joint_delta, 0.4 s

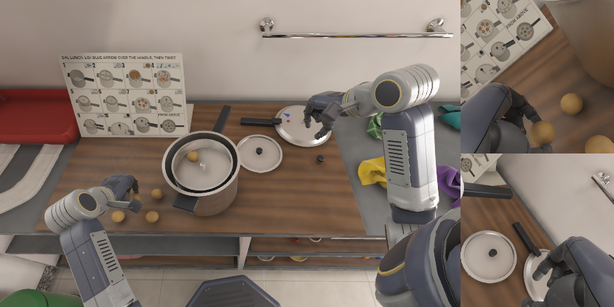R joints 60 43 -46 114 47 -100 -1, 457 -283 255, 0 0 -100, 97 26 0, 14, tips 15 26 125, 15 67 125, 7 44 74, -10 40 66, -21 39 60. L joints 80 -11 -59 112 11 -74 -34, 423 234 68, 2 0 -100, -99 16 -2, 14, tips 15 -27 124, 15 -70 125, 6 -43 69, -10 -40 61, -21 -40 55. Torso joints 642. Base. Head -9 54. Camera 105 -12 693, 57 -9 -82, -15 -99 0

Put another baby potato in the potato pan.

R500499500500500500499501t500500500i500499499m500500500r500500500l500500500 L494570456546517436588486t501492498i501509498m500500497r500499496l500500498 B500500500 E501500
